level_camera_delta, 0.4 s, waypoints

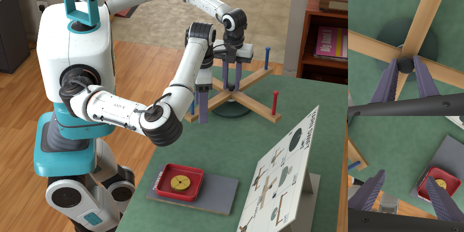R 54 991 1243, 0 100 0, 6 0 -100, 80. L 169 1099 1509, 0 100 0, 95 0 -30, 30. Base. Camera 1183, -2 63 78, 100 3 0

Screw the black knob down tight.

R500500500 L500500500500600500490 B500500500
